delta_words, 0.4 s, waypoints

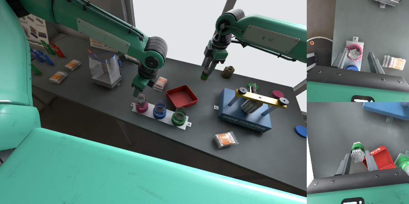R 271 390 480, 1 100 1, 0 1 -100, 38. L -63 400 353, -32 94 15, 42 0 91, 55. Base. Camera 538, 0 81 58, 100 0 0

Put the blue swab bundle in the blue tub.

R left 80 up 32 near 111 tipaway 0 close 3 L left 60 up 68 away 113 tipnear 3 cw 12 tipright 5 B500500500
